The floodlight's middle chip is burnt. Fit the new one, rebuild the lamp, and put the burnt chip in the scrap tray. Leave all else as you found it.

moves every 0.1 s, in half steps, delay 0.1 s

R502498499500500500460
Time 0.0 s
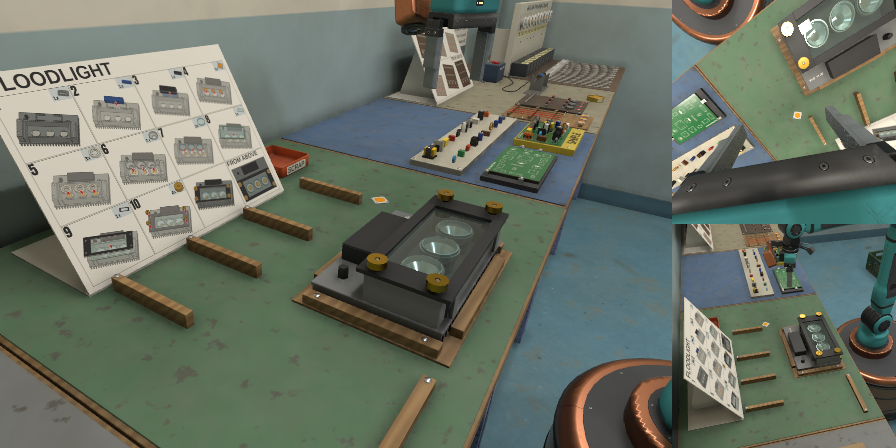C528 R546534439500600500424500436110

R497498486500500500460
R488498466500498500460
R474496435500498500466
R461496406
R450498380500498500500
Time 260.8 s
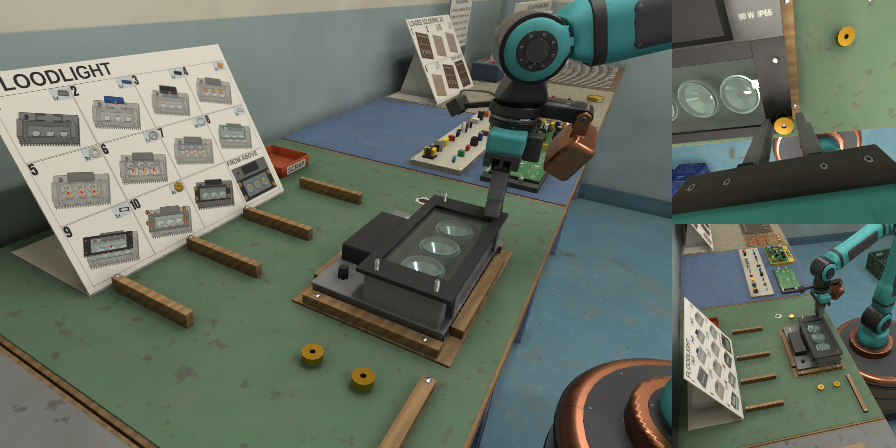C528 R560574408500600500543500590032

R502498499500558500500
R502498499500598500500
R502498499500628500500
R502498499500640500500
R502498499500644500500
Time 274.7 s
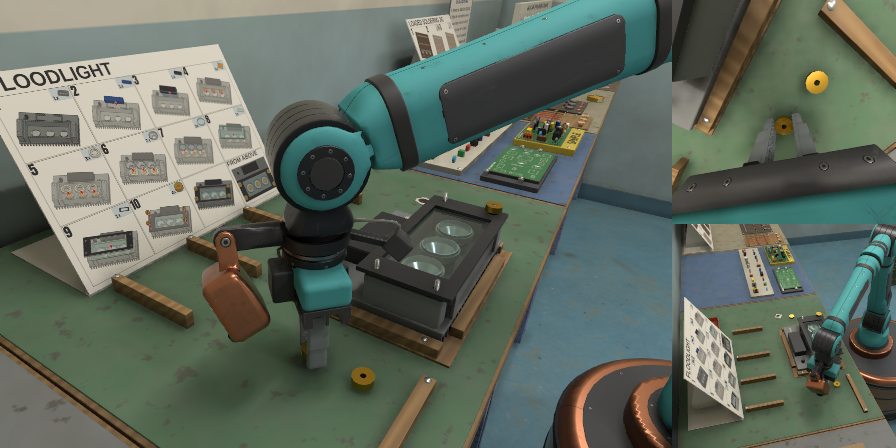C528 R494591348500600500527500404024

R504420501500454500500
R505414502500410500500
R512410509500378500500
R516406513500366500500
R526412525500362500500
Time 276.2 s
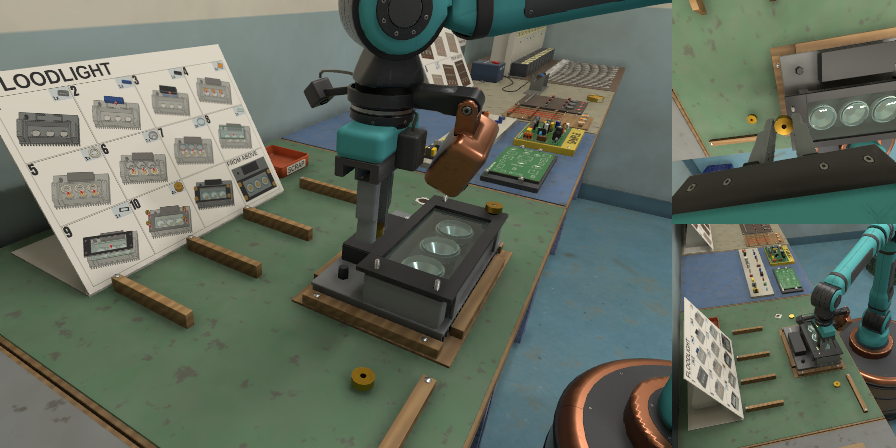C528 R511562365500600500530500595024

R516504513500450500500
R509502507500476500500
hold
hold
hold
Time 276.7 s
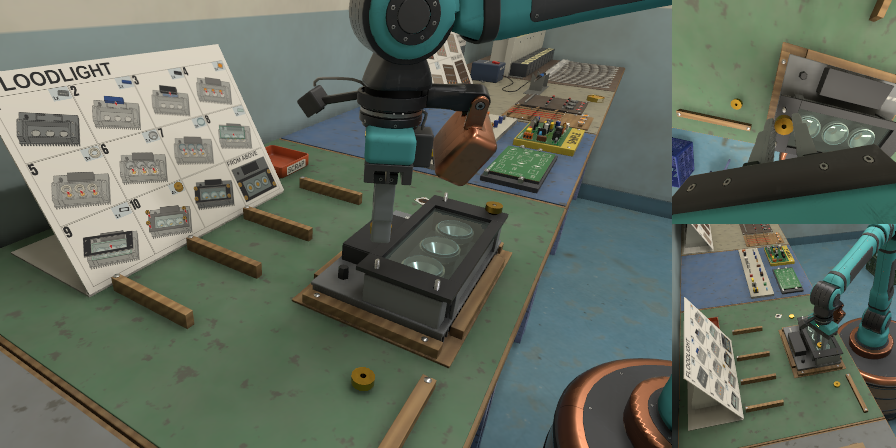C528 R512563367500600500509500600024

R503510501
R503526501
R503540501
R502546499
R502542499
R502534499
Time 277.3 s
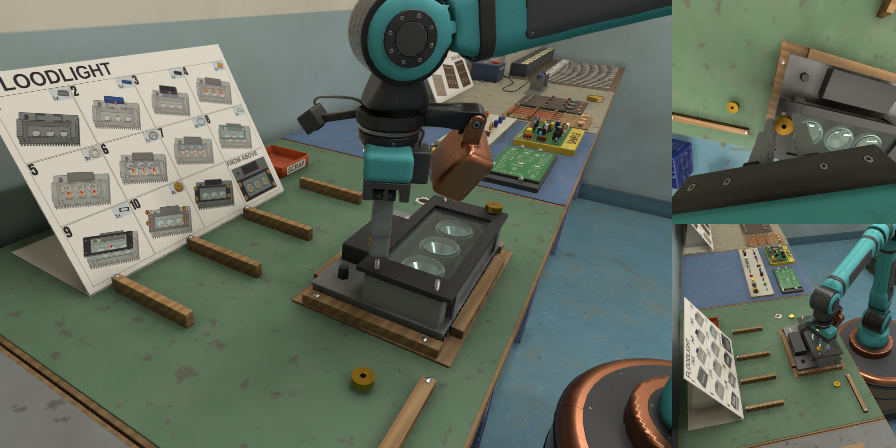C528 R512569367500600500509500600024

R502520499
hold
hold
hold
R502500499501506502500
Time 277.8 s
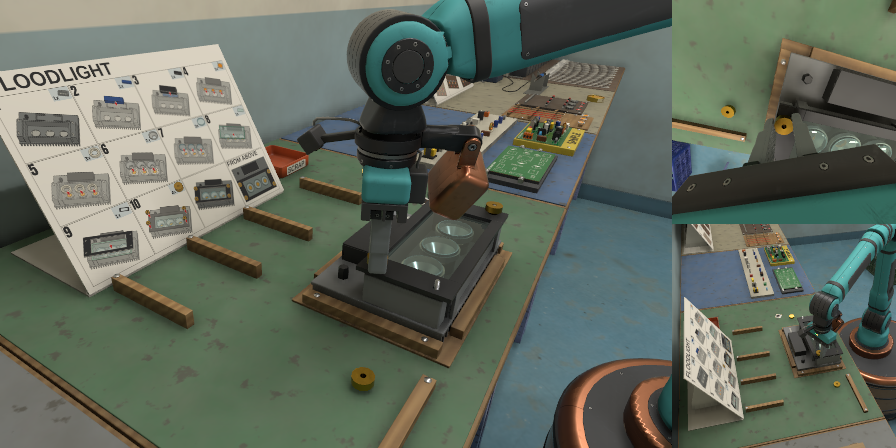C528 R512573367500600500509500600023

R502500499501518502500
R502500499500554500500
R502500499500594500500
R502500499500624500500
R502500499500636500500
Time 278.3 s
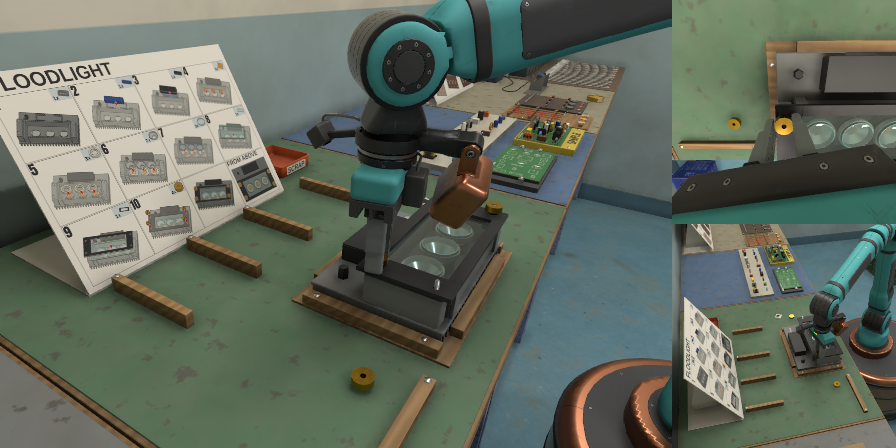C528 R512573367500600500542500591023

R502500499500640500500
R502500499500640500500
R502500499500640500500
R502500499498640501500
R502500499498642501500
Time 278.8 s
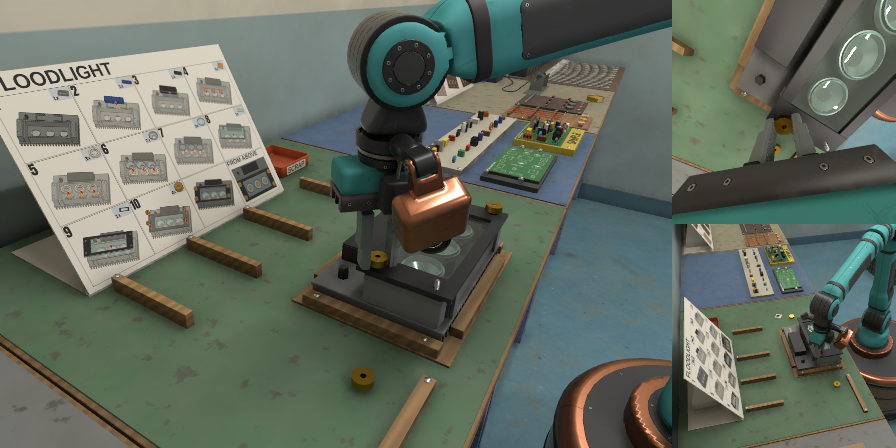C528 R512573367500600500599500514023

R502500499500642500500
R502500499500642500500
R502500499500640500500
R502500499500640500500
R502500499501640502500
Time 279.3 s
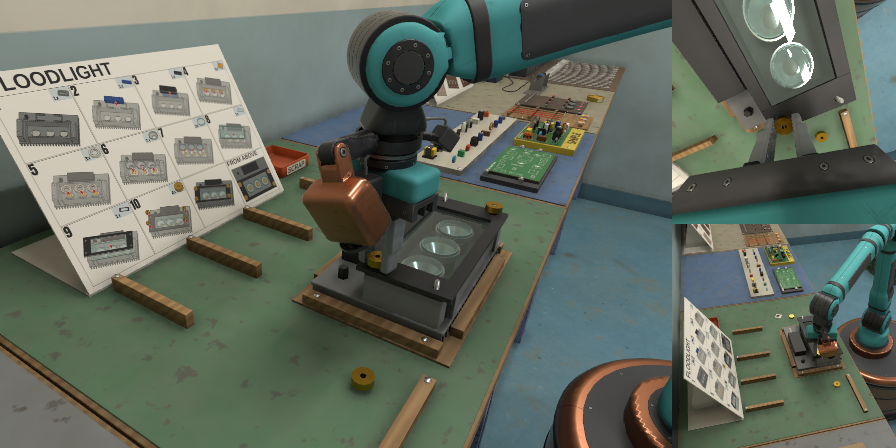C528 R512573367500600500565500424023

R502500499501642502500
R502500499501642502500
R502500499500640500500
R502500499500640500500
R502500499500640500500
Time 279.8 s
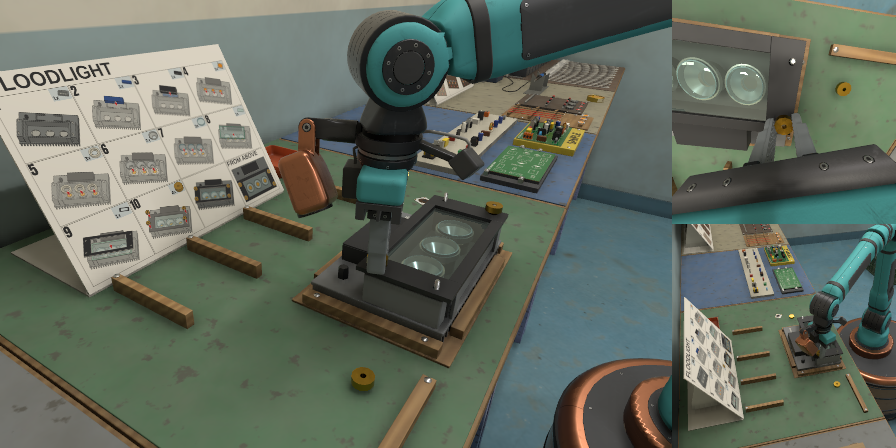C528 R512573367500600500470500405023

R502500499500642500500
R502500499500642500500
R502500499500642500500
R503500501500640500500
R503500501500640500500
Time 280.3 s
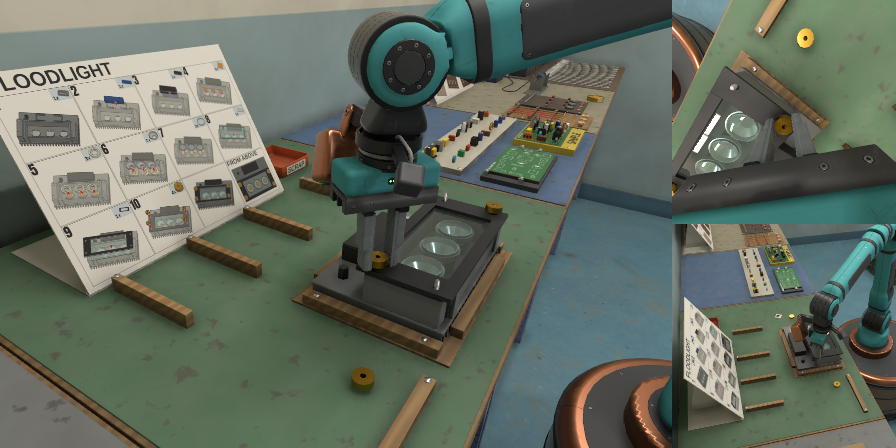C528 R512573367500600500403500475023

R503500501500640500500
R503500501500642500500
R502500499500642500500
R502500499499640498500
R502500499499620498500
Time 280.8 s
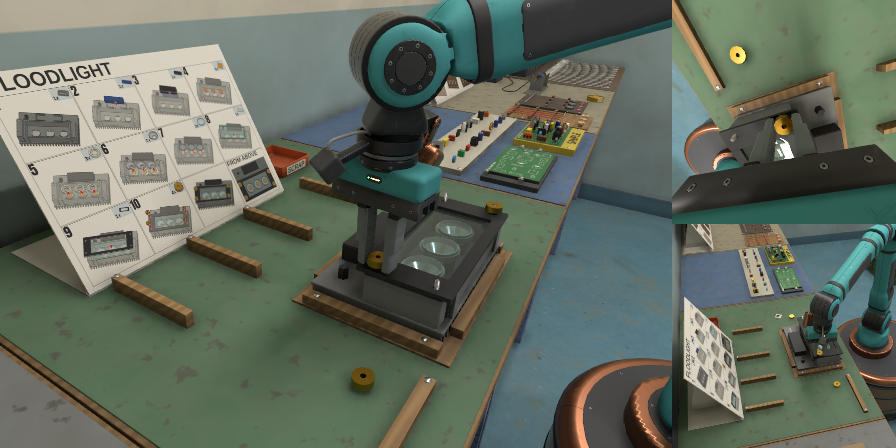C528 R512574367499600500427500569023

R503500501500578500500
R503500501500538500500
hold
hold
hold
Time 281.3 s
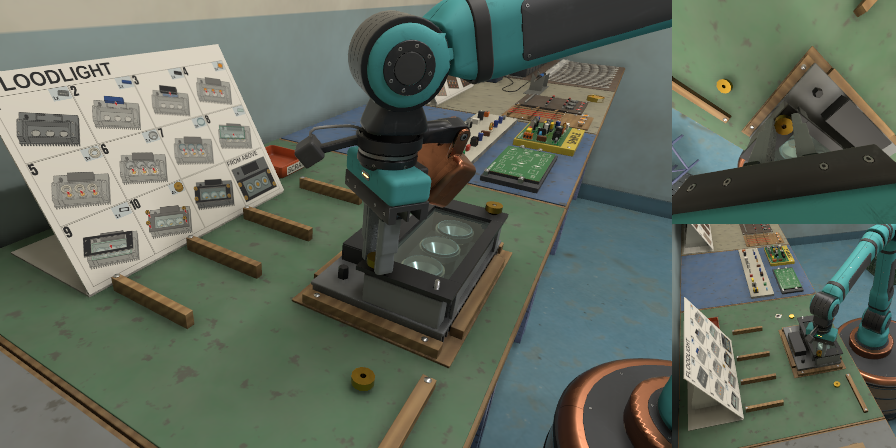C528 R512574367500600500464500593023

R502500499500496500510
R502500499500482500509
R502498499500444500500
R504496501500402500500
R504496501500372500500
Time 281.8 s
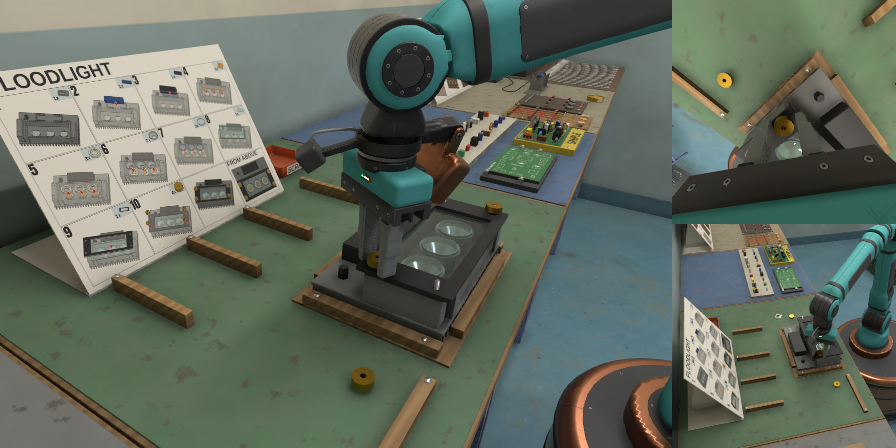C528 R512574367500600500448500585032

R503496501500360500500
R502496499500358500500
R502496499501356502500
R504498499501356502500
R504496499501356502500
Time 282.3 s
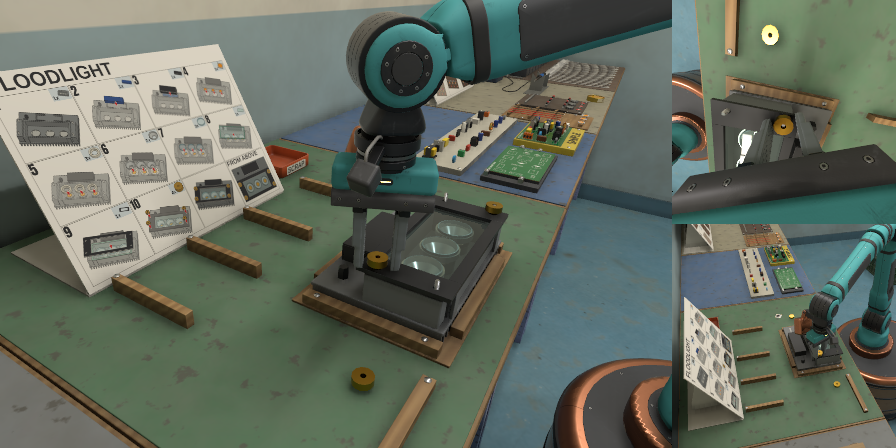C528 R512574367500600500400500491032

R502496499500356500500
R502496499500356500500
R503498501500356500500
R503498501500356500500
R503496501500356500500
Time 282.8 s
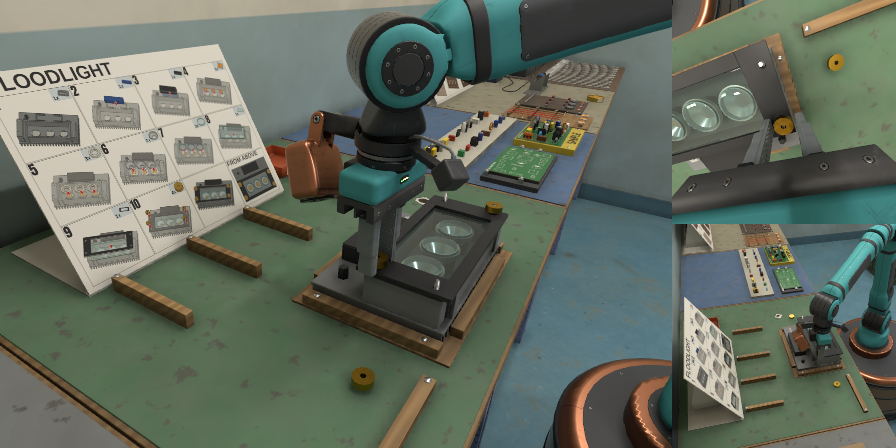C528 R512574367500600500448500414032

R502496499498354501500
R502496499498354501500
R504496499498356501500
R504496501500356500500
R504498501500356500500
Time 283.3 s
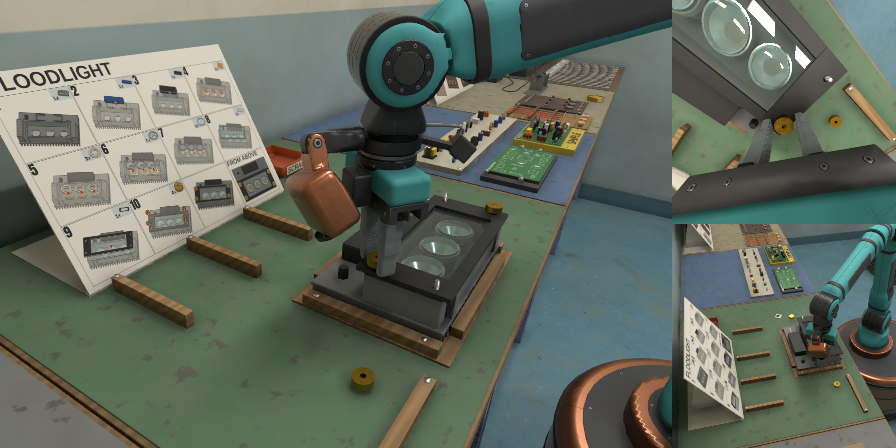C528 R512574367500600500548500412032

R502498499500356500500
R502498499500356500500
R502496499500356500500
R503496501500356500500
R503496501500356500500
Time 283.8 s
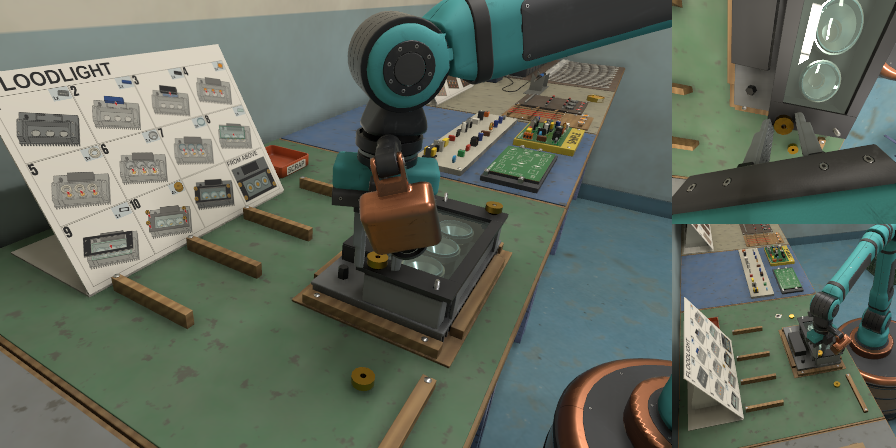C528 R512574367500600500600500498032

R502496499500356500500
R502496499500356500500
R502496499500354500500
R502498499500356500500
R502498499500388500500
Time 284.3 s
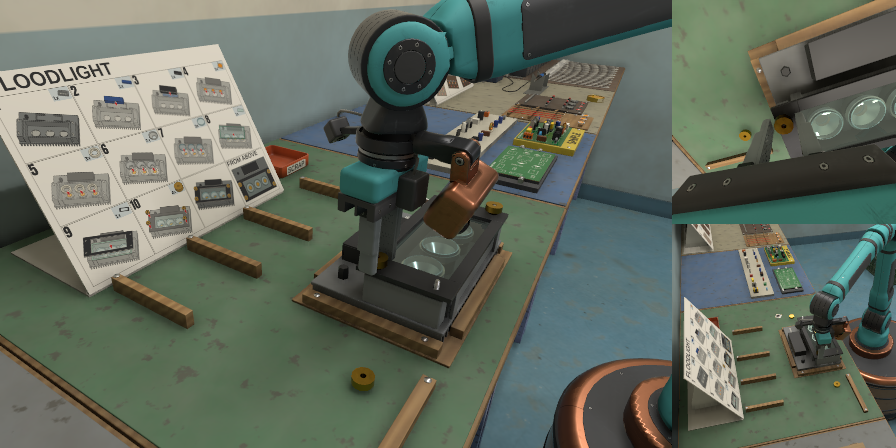C528 R512573367500600500552500585032

R502498499500434500500
hold
hold
hold
hold
R504496501500506500468
